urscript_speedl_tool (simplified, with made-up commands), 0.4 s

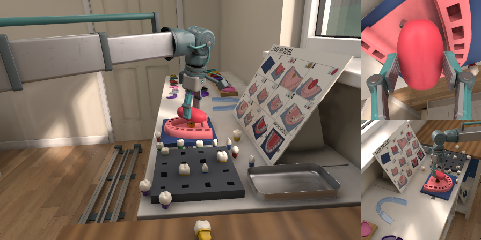R 21 253 738, -12 97 19, -51 10 -85, 55. Base. Camera 338, -2 36 93, 100 6 0

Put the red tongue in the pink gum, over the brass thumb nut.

speedl(in_tool([-0.002, -0.021, 0.047, -0.30, 0.33, -1.03]), a=5)
rq_move(134)
set_base([0.000, 0.000, 0.000])
